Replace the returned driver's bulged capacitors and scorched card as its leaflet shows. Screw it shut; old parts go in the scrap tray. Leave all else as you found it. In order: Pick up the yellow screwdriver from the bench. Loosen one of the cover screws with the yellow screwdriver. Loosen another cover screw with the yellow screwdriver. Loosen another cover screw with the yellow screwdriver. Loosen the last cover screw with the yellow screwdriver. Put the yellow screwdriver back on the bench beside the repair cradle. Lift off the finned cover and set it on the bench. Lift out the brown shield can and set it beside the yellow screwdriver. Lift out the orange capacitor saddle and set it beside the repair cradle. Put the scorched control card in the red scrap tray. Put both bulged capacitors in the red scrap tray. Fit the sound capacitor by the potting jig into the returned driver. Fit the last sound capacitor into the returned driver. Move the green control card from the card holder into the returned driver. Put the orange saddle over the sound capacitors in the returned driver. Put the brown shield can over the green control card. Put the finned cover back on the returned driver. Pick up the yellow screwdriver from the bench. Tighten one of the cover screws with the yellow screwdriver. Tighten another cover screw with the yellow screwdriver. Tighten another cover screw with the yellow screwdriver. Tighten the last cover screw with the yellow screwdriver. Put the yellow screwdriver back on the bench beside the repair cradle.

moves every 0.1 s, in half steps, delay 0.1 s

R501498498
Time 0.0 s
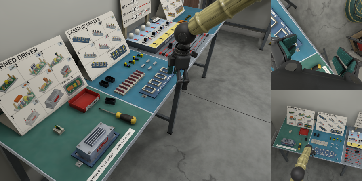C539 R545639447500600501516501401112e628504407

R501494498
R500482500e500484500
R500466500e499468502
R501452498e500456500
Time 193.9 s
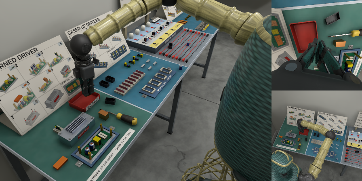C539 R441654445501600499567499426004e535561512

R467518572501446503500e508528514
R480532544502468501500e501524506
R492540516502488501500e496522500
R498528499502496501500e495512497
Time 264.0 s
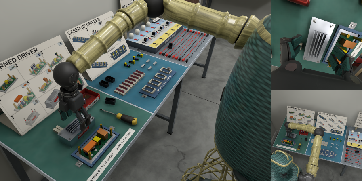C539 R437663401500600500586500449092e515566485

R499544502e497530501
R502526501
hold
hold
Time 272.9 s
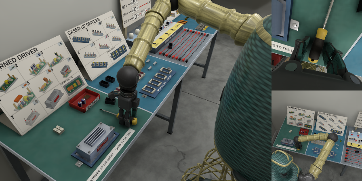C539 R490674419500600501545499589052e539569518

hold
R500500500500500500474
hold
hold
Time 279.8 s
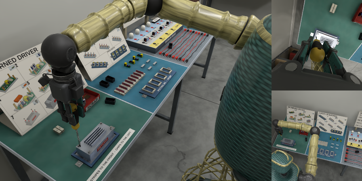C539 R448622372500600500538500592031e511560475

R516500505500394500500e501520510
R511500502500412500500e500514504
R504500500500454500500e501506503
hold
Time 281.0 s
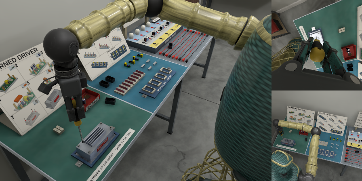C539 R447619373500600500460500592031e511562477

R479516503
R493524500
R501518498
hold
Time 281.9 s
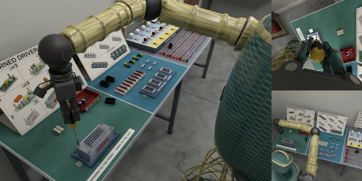C539 R444624374500600500460500592031e510565475

R500510500500506500500
R502506501500542500500e501504503
R502504501500582500500
R502504501500600500500e501488498
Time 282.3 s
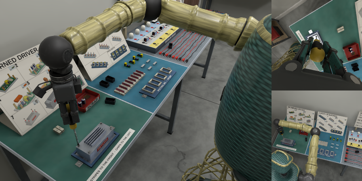C539 R444625374500600500480500598031e510566475

R501504498501604498500e501490498
R501504498501604498500e501490498
R501504498500604500500
R502504497500606500500e503484499
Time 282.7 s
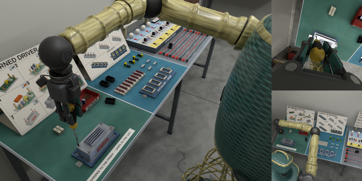C539 R444625374500600500553499584031e510563475

R502504497500606500500e503488499
R501504498500602500500e503486499
R499504497499604502500e502482497
R499504497499604502500e504478498
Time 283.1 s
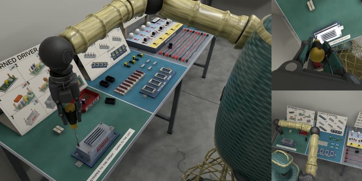C539 R444625374500600500597499523031e511559474

R499504497500604500500e504480498
R498504499500606500500e504480498
R498504499500604500500e503478495
R498504499500604500500e505476496
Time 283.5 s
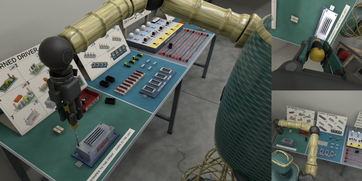C539 R444625374501600500585500448031e511554473

R498504499500602500500e507474497
R498504499500606500500e505470492
R500504500500604500500e505472492
R500504500500604500500e505472492
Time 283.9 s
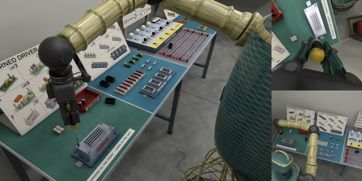C539 R444625374500600500525500403031e512548471

R500504500500604500500e506468490
R500504500500606500500e504470486
R500504500500608500500e505468484
R500504500500608500500e506466483
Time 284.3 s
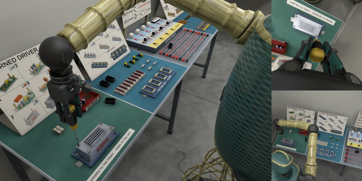C539 R444625374500600500450500414031e513542469

R500504500500610500500e507462481
R500502500500604500500e508462479
R500502500500568500500
R500502500500526500500
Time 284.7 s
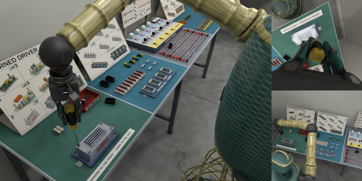C539 R444625374500600500404500473031e515534466

R500502500500504500500
hold
hold
R500496500
R500488500500494500500
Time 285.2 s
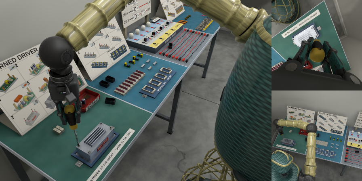C539 R444625374500600500403500478031e515532465

R500488500500458500500e496512510
R501494498500418500500e491532518
R498500499500396500500e492540521
R498500499499392502500e490540515
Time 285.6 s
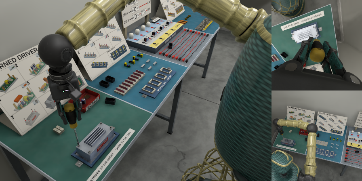C539 R444624374500600500414500449031e515535467

R499500497499392502500e492538516
R501500498502392501500e493534512
R501500498502392501500e493536512
R501500498500394500500
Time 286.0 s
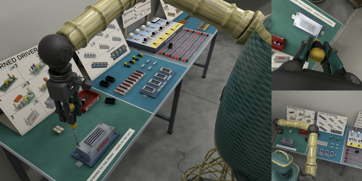C539 R444624374500600500477500403031e513543470

R503500499500396500500e495528508
R503498499499396502500e495530511
R503500499499396502500e495532511
R502500501500396500500
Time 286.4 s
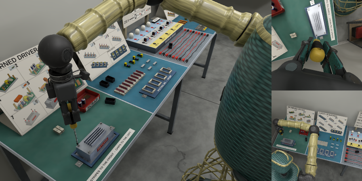C539 R444624373500600500553500415031e512550472

R502500501500396500500e495524504
R503500499502398501500e495526504
R502500501499396502500e495526504
R502500501499394502500e497522505
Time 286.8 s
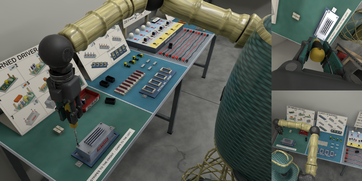C539 R444624373500600500597500475031e511555474

R502500501500398500500e499520506
R502498501500396500500e496522502
R500500500500396500500
R501500503499396502500e498516503
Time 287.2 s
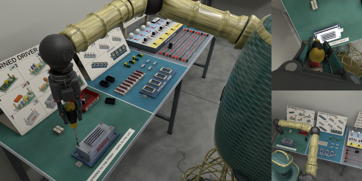C539 R445624374500600500586500551031e511560475

R501498503499396502500e499520506
R501500503499396502500e498518503
R499500502500396500500e499514502
R500500500500396500500e497520501
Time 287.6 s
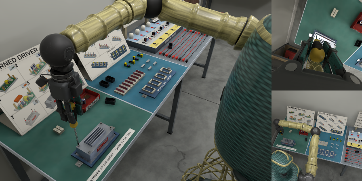C539 R445624374500600500527500596031e510564476

R500498500500402500500
R499500502499434502500e499510502
hold
R500500500500496500500
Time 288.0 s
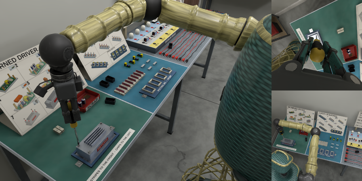C539 R444624374500600500462500592031e510566476

hold
hold
R500502500
R498506499
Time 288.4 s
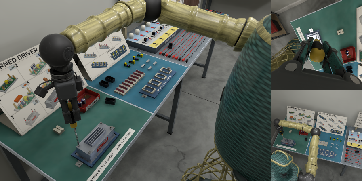C539 R444624374500600500460500592031e510567476

R498510499
R501510498500504500500
R503506499502538501500e500500500
R503504499500578500500
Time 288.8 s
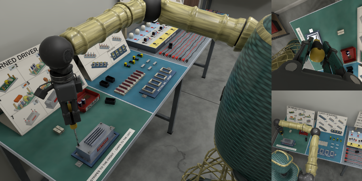C539 R444625374500600500461500592031e510567476

R500504500501600498500e501488498
R499504497501606498500e499492494
R499504497501606498500
R501504498500604500500e500484496
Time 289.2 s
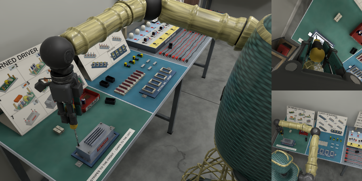C539 R444625374500600500525500597031e510565476

R501504498500606500500e501488498
R501504498500606500500e503484499
R499504497500604500500e500486496
R499504497500606500500
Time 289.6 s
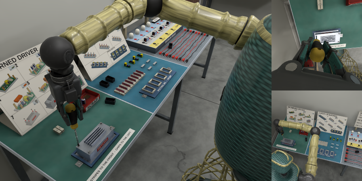C539 R444625374500600500586500551031e510561475

R498504499500604500500e502482497
R498504499500604500500e502484497
R498504499502604501500e501480494
R498504499502604501500e501478491
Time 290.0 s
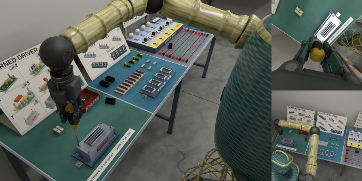C539 R444625374501600500597499477031e511557474

R498504499502604501500e503478495
R498504499502606501500
R498504499502604501500e504474493
R498504499502604501500
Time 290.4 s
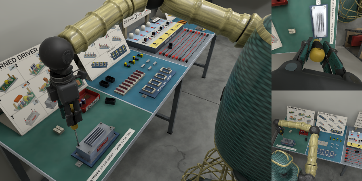C539 R444625374501600500553499415031e511552473

R499504502502604501500e505472492
R499504502500604500500
R499504502500606500500e505470489
R500504500501608498500e504470486
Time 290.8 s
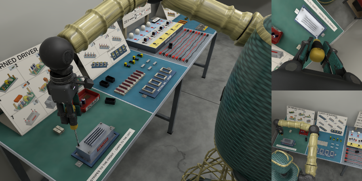C539 R444625374500600499479499402031e513546471

R500504500501608498500e505468484
R500504500501608498500e506464483
R500502500503606499500e505464480
R500496500503572499500
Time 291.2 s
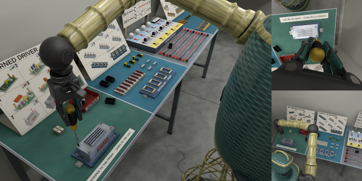C539 R444626374500600499415500447031e514539468

R501488498
R500486500500470500500
R500492500500422500500e496526514
R500498500500396500500e492542521
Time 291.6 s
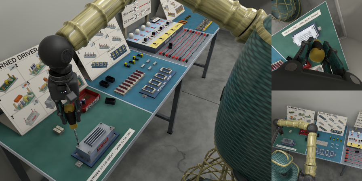C539 R444624374500600500406500467031e515535467

R500500500500392500500
R500500500499392502500e493534515
R502500497499394502500e493538515
R500500500500396500500e494534510
